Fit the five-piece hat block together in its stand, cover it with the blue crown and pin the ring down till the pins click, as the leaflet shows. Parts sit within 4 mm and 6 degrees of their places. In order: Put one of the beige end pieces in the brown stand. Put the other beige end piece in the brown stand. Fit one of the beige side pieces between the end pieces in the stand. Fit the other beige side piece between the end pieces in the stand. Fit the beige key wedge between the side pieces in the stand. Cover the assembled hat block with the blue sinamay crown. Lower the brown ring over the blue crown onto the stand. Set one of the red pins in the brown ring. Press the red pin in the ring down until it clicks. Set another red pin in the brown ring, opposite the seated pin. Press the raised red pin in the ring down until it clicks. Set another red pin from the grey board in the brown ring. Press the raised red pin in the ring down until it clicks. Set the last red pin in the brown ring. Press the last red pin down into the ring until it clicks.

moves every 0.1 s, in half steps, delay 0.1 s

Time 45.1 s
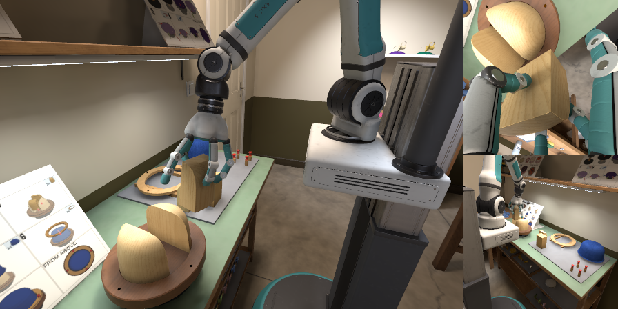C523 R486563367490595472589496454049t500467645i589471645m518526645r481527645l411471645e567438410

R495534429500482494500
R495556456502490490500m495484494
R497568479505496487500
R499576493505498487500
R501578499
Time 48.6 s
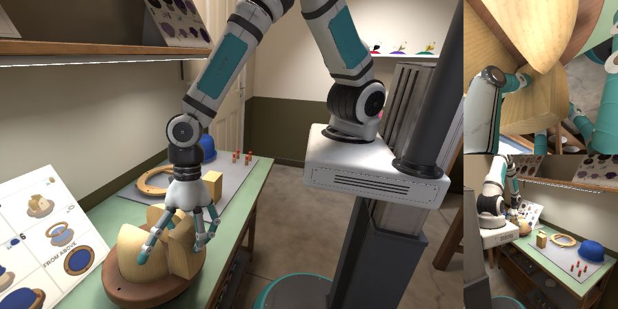C523 R481595352503597477594489466049t500466646i612464630m519526645r481526646l388463629e538455394

R491498508500506500500
R483498508500510500500
R476496509501512501500
R467498514501508501500
R461500520499504501500
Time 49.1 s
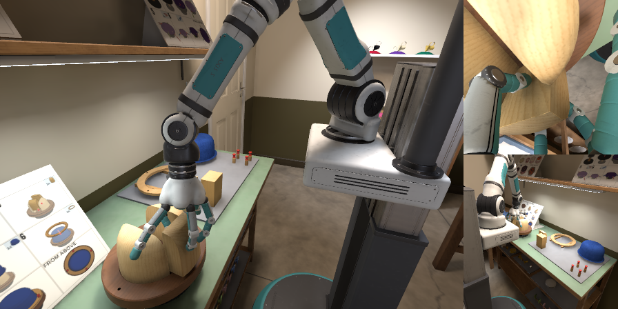C523 R477595354502597477592489462049t500466646i612464630m519526645r481526646l388463629e537456395

R467504517
R481510512
R496512504
R503510500
hold
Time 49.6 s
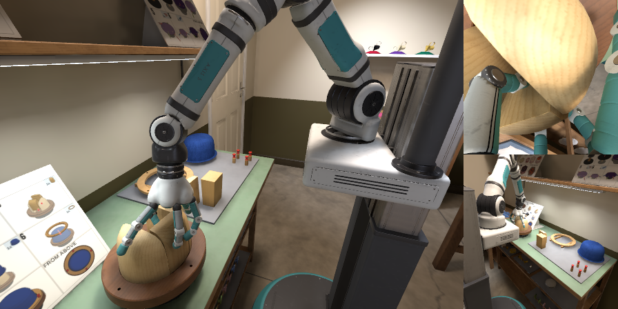C523 R469597357501597476591489459049t500466646i612464630m519526645r481526646l388463629e532459396

R504500502
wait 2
R503498500t500511496m498492497r503491497
Rt500501500m500499500r500499500
Rt500499500m500501500r500501500
Rm501501500r499501500
Rt500500499
Rm501501500r499501500
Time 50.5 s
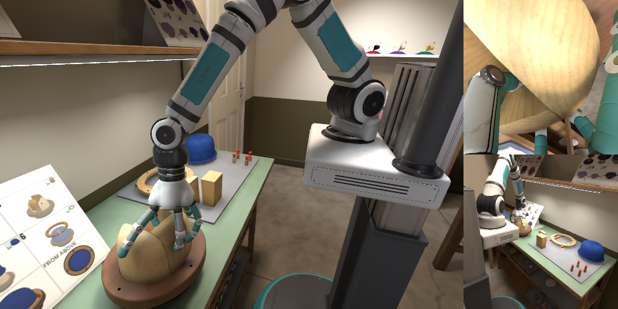C523 R469598357500597476591490459053t500464646i612464630m519527645r480528646l388463629e532460396

Rt500497500m503503500r497503500
Rt500496500m503503500
Rm502502500
Rm502502500r498502500
Rm502502501r498502501
Ri501499499m502502501l500500501
Rm501502501l499500500
Rt500499501r500501500l500500501
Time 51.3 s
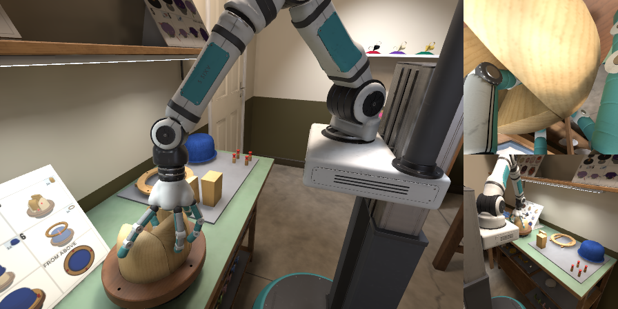C523 R469598357500597476591490459063t500460646i612464630m523531646r477532646l388463629e532460396

R503482503r500501500l500501500
R503458503
R503434503499504501500
R504418504496510501500l498499498
R502422514489520502500l498499498
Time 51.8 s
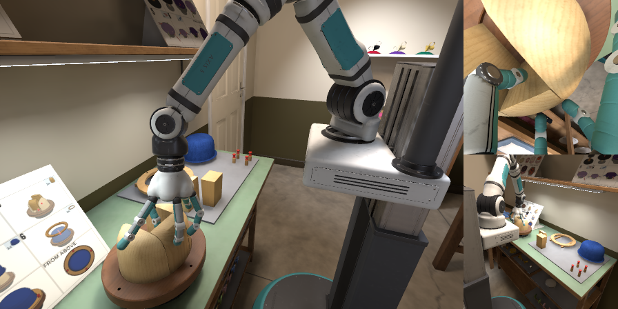C523 R469591357500597476590490458065t500459647i613463629m524532646r476533647l391465632e536456397

R499444528480536505500
R498468540477546505500l496499496
R499484547477550502500l496499496
R499494547480552502500
R499500547483552502500l496498496
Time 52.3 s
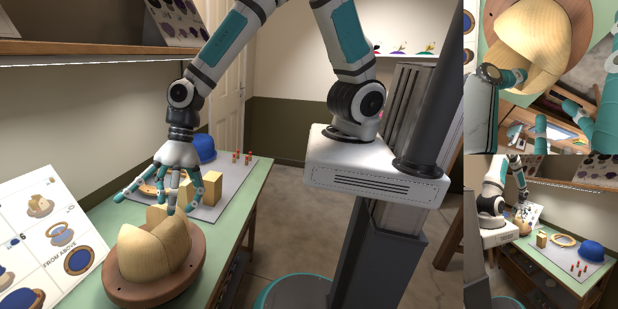C523 R469578365486592463572483432065t500459647i613463629m524533647r476533647l390465632e546447406

R499500547486552502500
R497500547489554502500
R498502545490554501500l499500499
R499502547491554502500
R498500548494554503500
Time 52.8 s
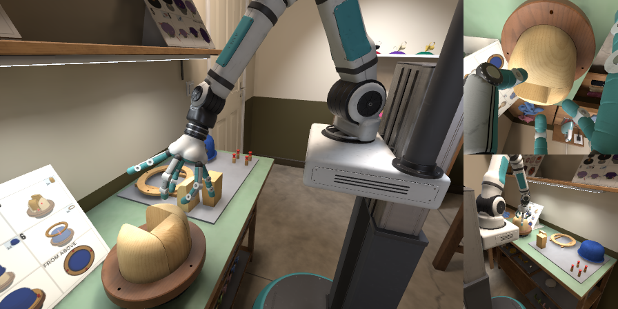C523 R467578377466586463531473409065t500459647i613463629m524533647r476533647l387463629e551444411

R498500548496554501500
R498500542500546500500l498499498
R500500533506532500500
R499500528510520499500
R499500528511516500500l499500499
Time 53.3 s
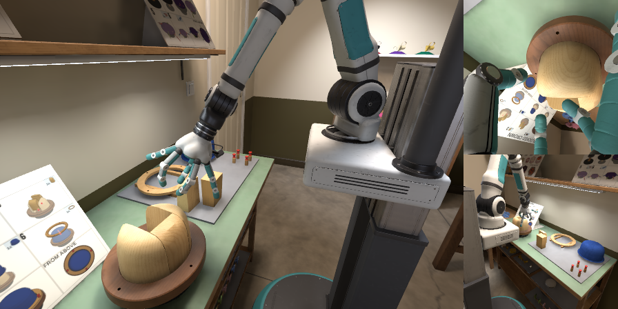C523 R465579389452585480491472404065t500459647i613463629m524533647r476533647l388464630e555443411

R495498527510516502500
R497500530511518500500
R498500542516530499500
R496500555516542496500
R495502556509550495500
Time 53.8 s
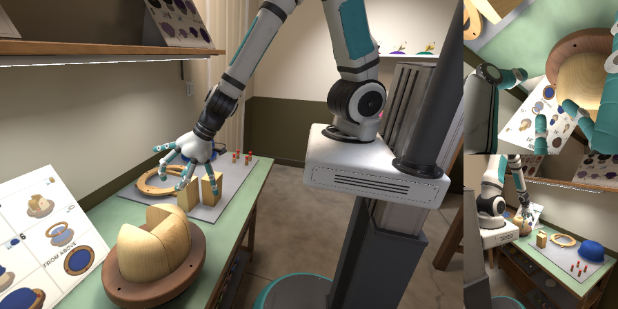C523 R464579396450586495476481405065t500459647i613463629m524533647r476533647l387464629e555443410

R494502549500554494500
R494500544495554491500
R497500544492554491500
R495500545489554491500
R494498544488552490500
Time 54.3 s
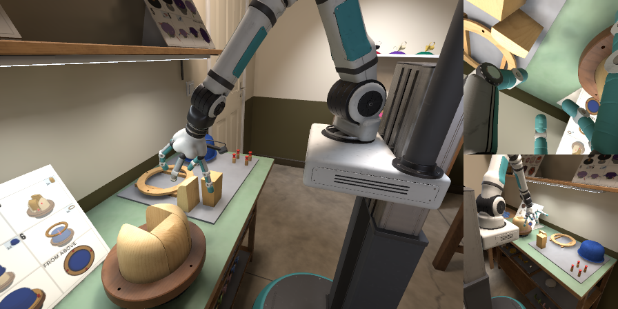C523 R463580412462590521430486430065t500459647i613463629m524533647r476533647l387464629e550445410

R494500544485550489500
R495500542483550491500
R495498545482552489500
R495500545479550489500
R494502546478548491500
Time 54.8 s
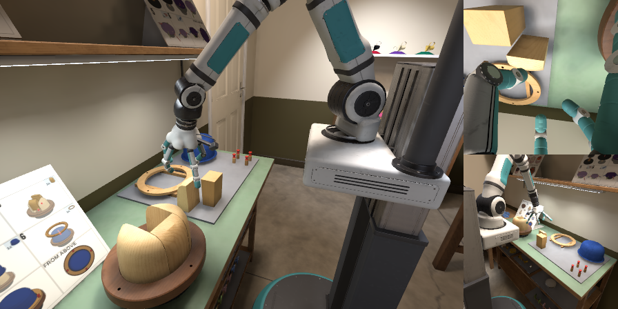C523 R461581423482596521404488474065t500459647i613463629m524533647r476533647l387464629e544448414

R495508545476546489500
R497520535475544488500
R499532523477536486500
R501542510483522491500
R501540504492510497500
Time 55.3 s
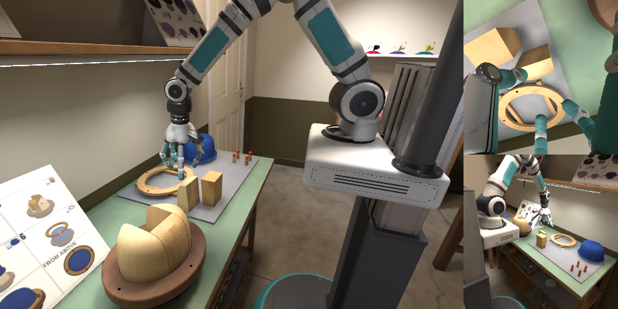C523 R460585432499600503401498516065t500459647i613463629m524533647r476533647l387464629e536453422

R504524502
hold
hold
hold
R501516501t500499500m501502500r499501500
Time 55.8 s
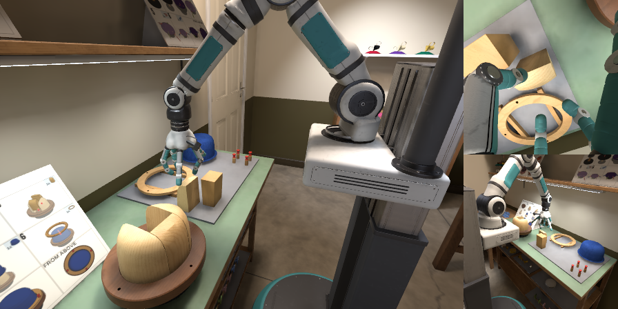C523 R460591433500600500402500521065t500459647i613463629m524533647r476533647l387464629e532456424

R501536501t500495500m503505500r497504500
R503556500t500492500m505507500r495507500
R501564501
R503562500m503504500
R503552500
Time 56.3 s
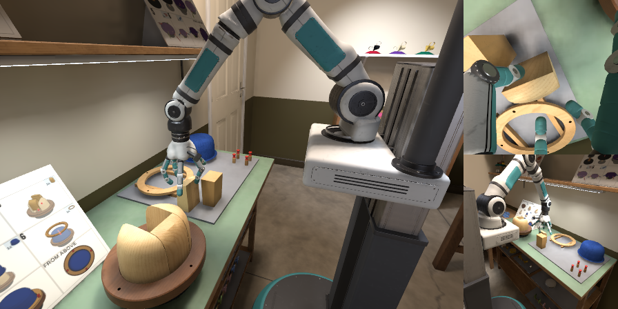C523 R460602433501600500402501521079t500452647i613463629m528538647r472538647l387464629e526462425

R503540500
R501530501
R503516503
hold
R503498500
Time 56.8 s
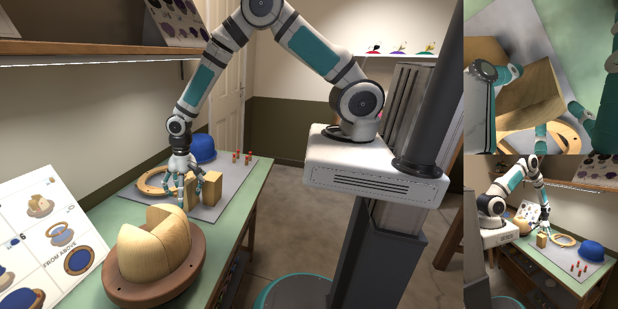C523 R460613433500600500402500521082t500451647i613463629m529540647r471540647l387464629e521468425

hold
Rt500502500m499498500r501498500
Rt500506500m497496500r503495500
Rt500509500m495493500r505493500
Rt500511500m494491500r507491500
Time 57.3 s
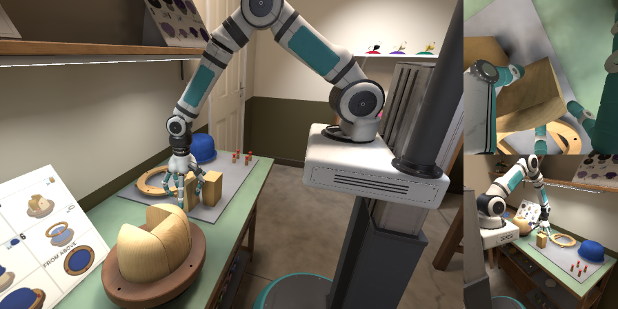C523 R460613432500600500402500521077t500454647i613463629m527538647r473538647l387464629e521468425

Rt500511500m493490500r507490500
Rt500506500m494491500r504494500
Rt500500499m497496500r503495500
Rt500505498m498497499r502497499l501500500
Rt500515495i496501504m494492496r506492496l504501504
